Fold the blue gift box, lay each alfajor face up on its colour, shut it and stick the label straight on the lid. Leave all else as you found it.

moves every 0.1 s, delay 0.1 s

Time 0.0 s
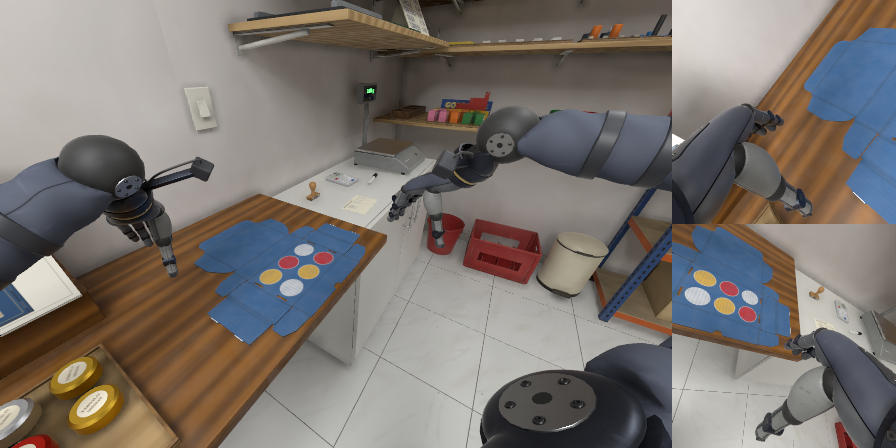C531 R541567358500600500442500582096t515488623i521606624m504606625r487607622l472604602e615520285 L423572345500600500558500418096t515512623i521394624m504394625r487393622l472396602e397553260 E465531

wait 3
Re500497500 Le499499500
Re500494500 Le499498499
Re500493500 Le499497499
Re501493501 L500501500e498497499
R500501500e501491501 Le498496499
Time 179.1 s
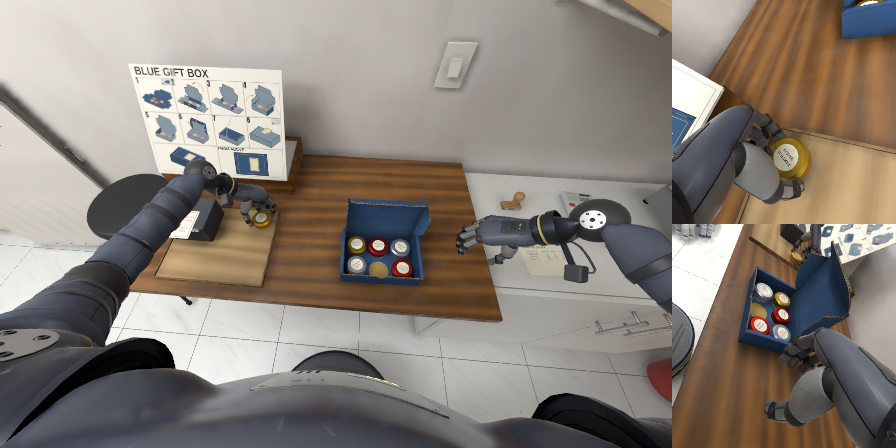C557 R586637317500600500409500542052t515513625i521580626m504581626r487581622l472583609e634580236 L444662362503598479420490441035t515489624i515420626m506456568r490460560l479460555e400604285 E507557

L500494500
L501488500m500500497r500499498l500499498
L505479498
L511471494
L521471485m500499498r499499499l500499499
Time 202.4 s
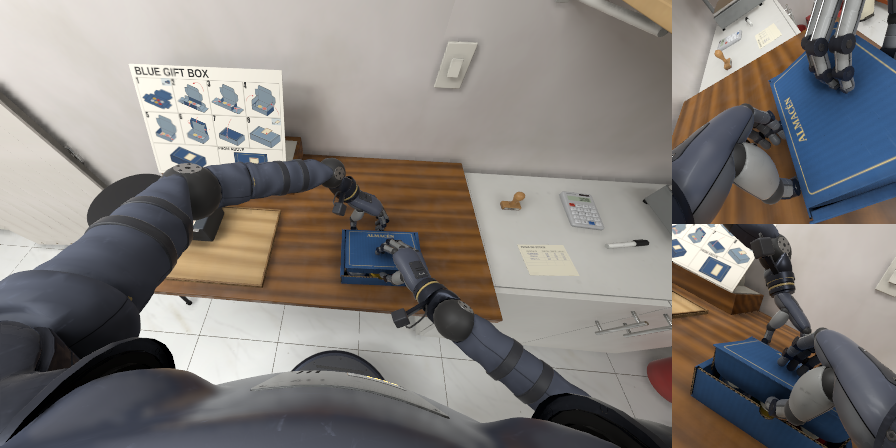C557 R531651319462584539488454588044t515517625i521575625m504576625r488576622l473577610e610613222 L525660350500599483400500499052t515487624i521420625m504420626r488419622l472417609e440583321 E507557

Rt499509498r500499500 Lt501500501
R501503501
R501503501498501500500t499508499i500502500m499499501r500500499l500502500 Li501500501
R501502499495501500500
R501501497492500500500t499504499i500505500m500503501r500504500l500505500
R500500495489499499500t500504499r500505501
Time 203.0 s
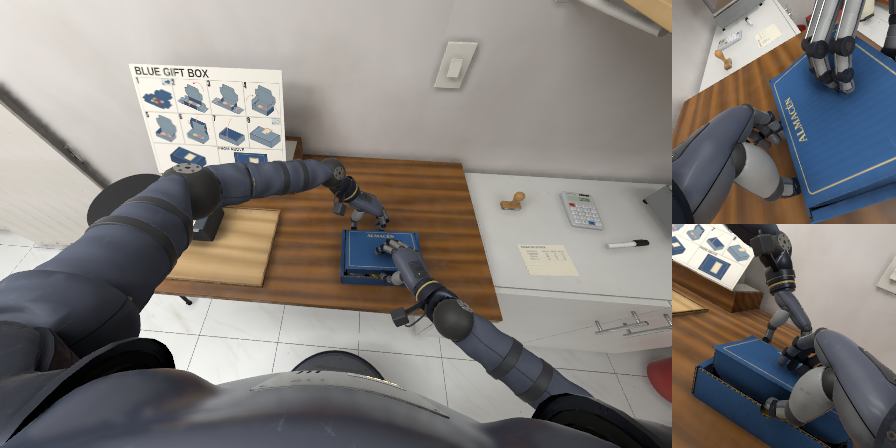C557 R531651318462585537489456589045t514516624i521576625m504578626r488577621l473579610e611612223 L525660350500599483400500499052t515487625i521419626m504420626r488419622l472417609e440582321 E507557

R500500492487499499500t500503499m500501500
R499501489487500499500r500502500
R498501489488500499500t500499500m500498499r500499500
R498502490489500499500t501496501 Lt500500499i500500499
R499503492490500499500t501495501m500497499
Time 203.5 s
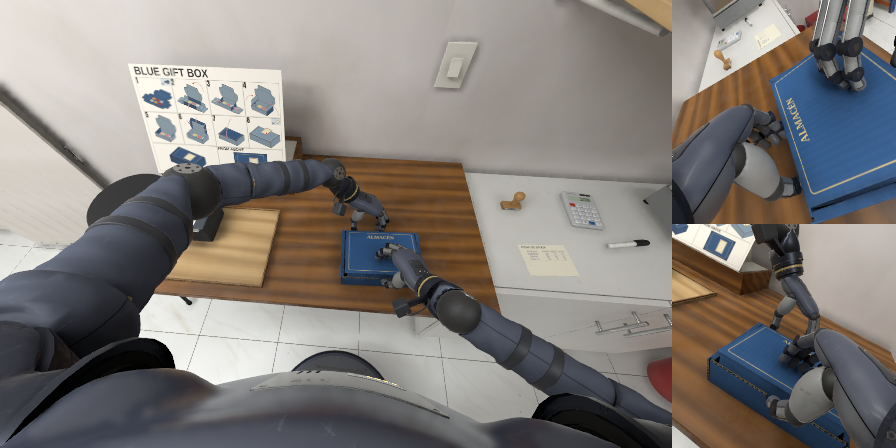C557 R531651313463591517488477597048t514518624i521580625m504581626r487583622l473583610e616608232 L525660349500599483400500499052t516487625i522420626m504420626r488419622l472417609e440583320 E507557

R500506494491499499500m500499500
R500508496492499499500r500497500
R500508496494500499500t500499500m500501500r500496499
R499505498496500499500r500496499 Lt499500500
hold
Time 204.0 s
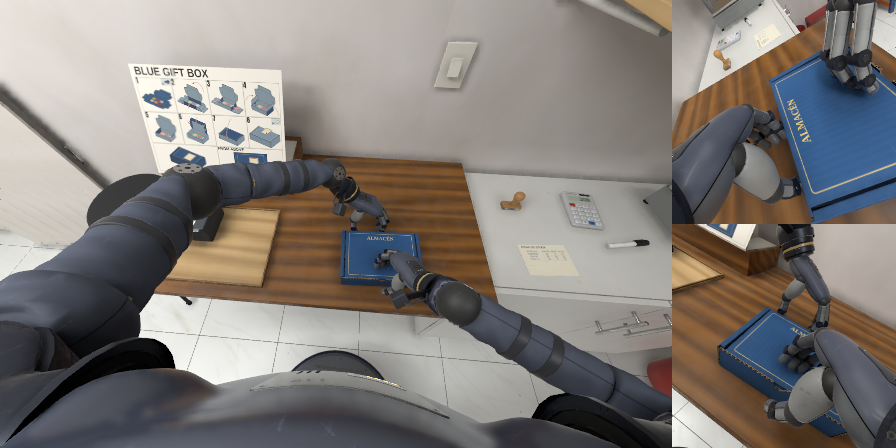C557 R531654310465593505487490599051t515514624i521580625m504580625r488583621l473583610e617607235 L525661349500599483400500499052t516487624i521420625m504420626r488419622l472417609e440583320 E507557

Rr499495500 Li500500501
hold
Rr499494501
R500503498
Rr500494501
R500503498499501500500t500504500i500496500m500496500r500493500l500498500 L499499501t500496501i500505500m500505500r500504500l500504500
R502499497499502496500t500512500i500488500m500488500r500487500l500490500 L497495504t500488501i500513500m500513500r500512500l500512500
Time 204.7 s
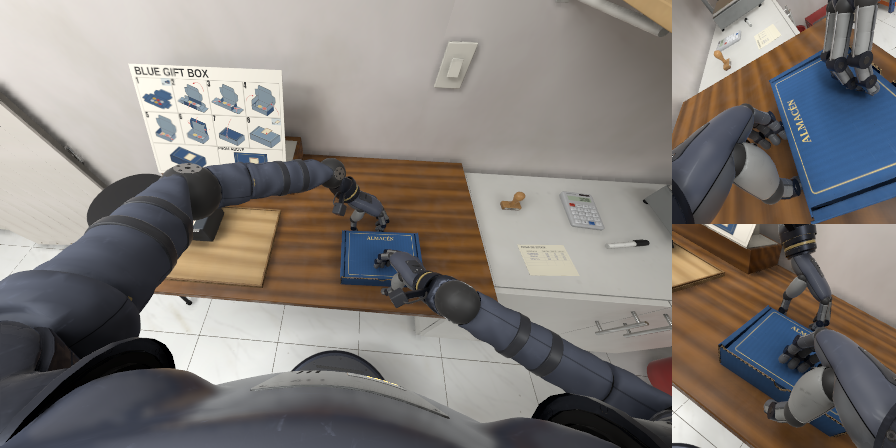C557 R531654310466594505487490599051t515514624i521580625m504580625r487583622l473583610e617607236 L525661349500599483400500499051t515487624i521420626m504420626r488420622l472417609e440583320 E507557

R505493496500502490500t500512500i500488500m500488500 L493489507500499500500t500488500r500512500
R508483498502500483500t500511500i500488500m500488500r500488500l499491499e497501514 L483481507t500495499m500506499r500505500l500504500
R511477500503497479500t500509500i500495500m500495500r500495500l499490499 L472473504500499500500r500503500l500503500
R514480507502488482500t500503500i500495500m500495500r500495500l500495500 L461468500500499500500t500496499i500503499m500502499e457476500
R516486513501479487500t500503500m500497500r500495500l500495500 L455468492501498499500t500499500i500500499m500501500e447474494
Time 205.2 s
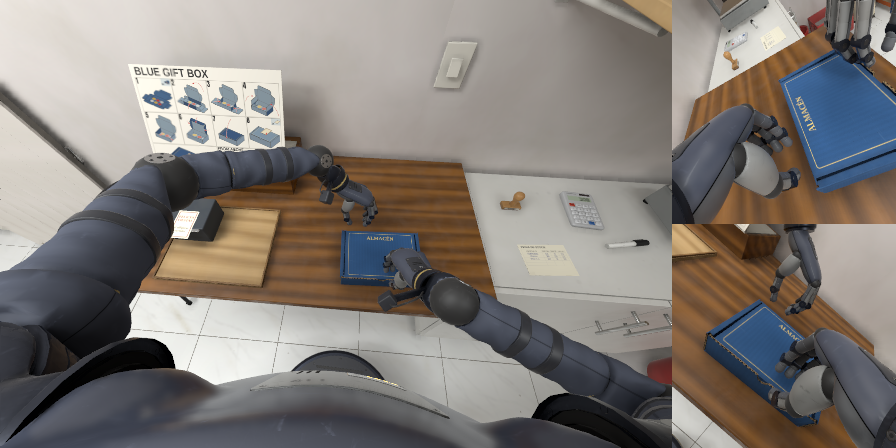C557 R536647309491599507482491598020t515530625i521564625m504565625r487567622l472567609e615608240 L516651352500599483400500498029t515476624i521433626m504432625r488431622l472429609e432578321 E507557

R518492519500470492500t500505498i500496499m500498499r500496500 L453472484502494498500t500498500i500501499e439476485
R519496522499465497500t500502500i500499500m500499500l500498500 L453476477504490497500t501494499i500504499m500502500e435477476
R519497524498464499500t500505499i500497499m500499500 L453481470506486495500t501500500i500499500m500499500e434477467
R518496524498465499500t501509497i500494498m500497499 L454485466507483494500t500496499i500501500m500501500
R517495524498466500500t500499500i500501500m500500501 L456487464506483493500t499503501i500497501m500499500
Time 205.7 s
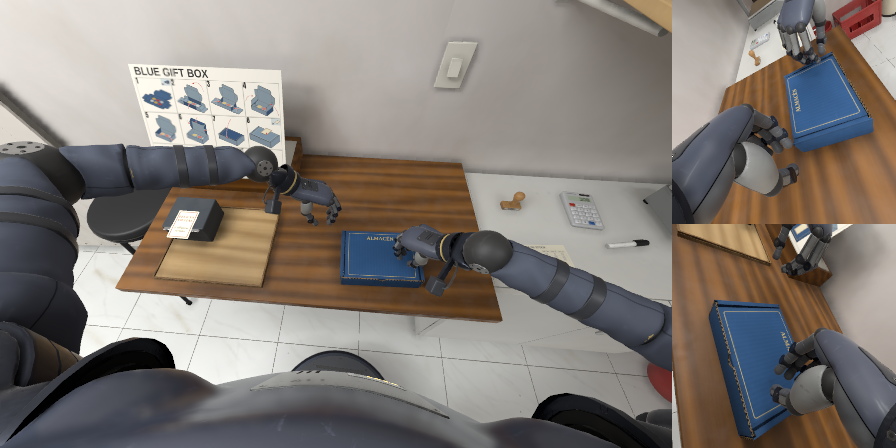C557 R546644320499600503430497571011t515535624i521559625m504562625r487562622l472564609e627590252 L490638341509599493402507480023t516472623i521435625m504433625r488433622l472430609e399564311 E507557

R516496524499466500500m500501500 L458488463506484493500
R516496524499467500500t499494502 L460488464507484494500
R516497522498468499500 L461489466506484494500
R512496517499473500500 L468491473505487495500
R507497511500481500500 L478494482504491497500
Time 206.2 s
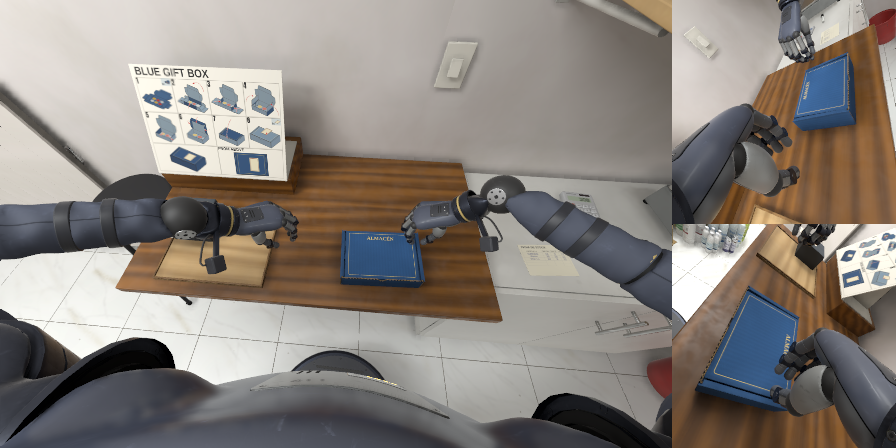C557 R555642332500600500402500519014t515532624i521561625m504562625r487562622l472564609e626582266 L468631323521597510415523453026t515474624i521433625m504433625r488433622l472430609e372559281 E507557

R504499507500490500500 L489497491502495499500
L496499497
L500500500
hold
hold
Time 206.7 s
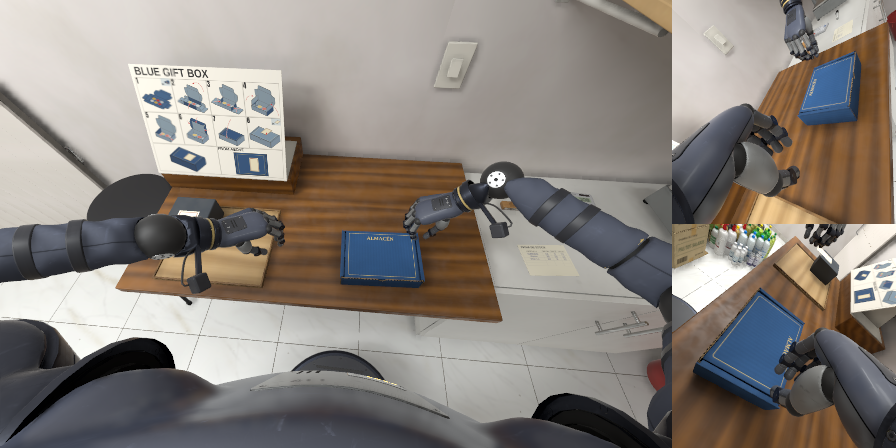C557 R556642334499600500400499506014t515532624i521561625m504562625r487562622l472564609e623582271 L464629320522597514418526449026t515474624i521433625m504433625r488433622l472430609e367558269 E507557

hold
hold
L500500500
R501500499
R501500499
hold
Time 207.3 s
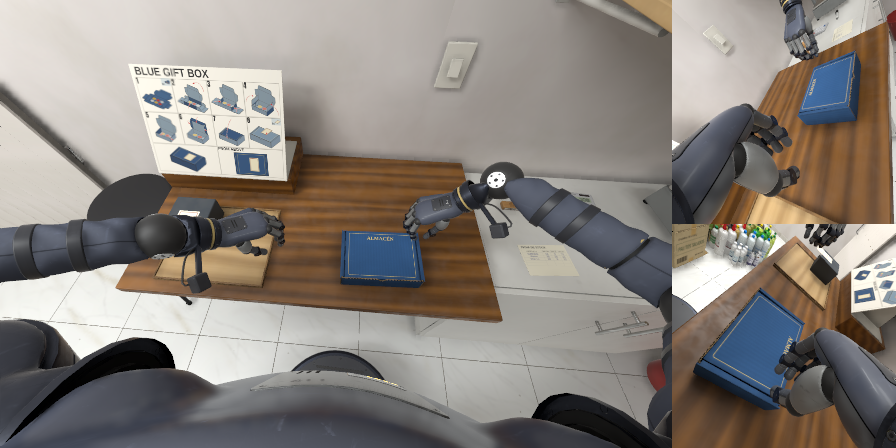C557 R557642334500600500400500506014t515532624i521561625m504562625r487562622l472564609e623582270 L464629320522597514418526449026t515474624i521433625m504433625r488433622l472430609e367558269 E507557

hold
hold
L501501500500500499500
L502502498499500497500
L502503497498500495500
L502504496498500493500
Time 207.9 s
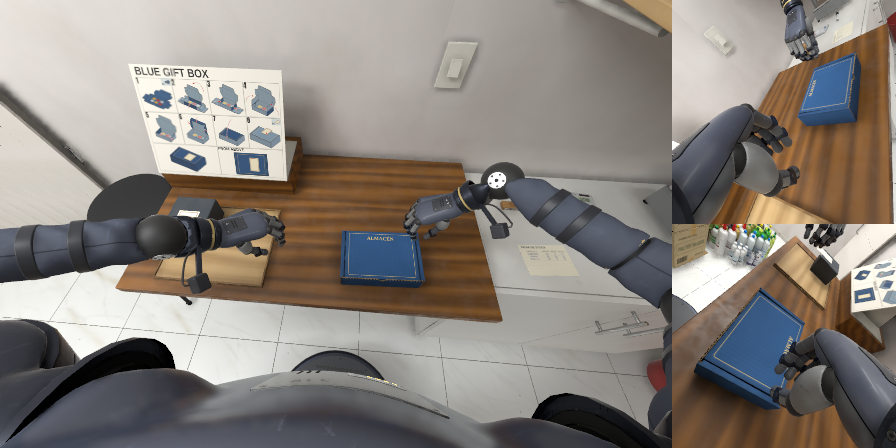C557 R557642334500600500400500506014t515532624i521561625m504562625r487562622l472564609e623582270 L464630320524596513419527449026t515474624i521433625m504433625r488433622l472430609e367558269 E507557

R500500500 L501505495498500490500
L500506495498499488500
L499506496498498487500
L497505496499497485500
L492505499501494484500e497504490
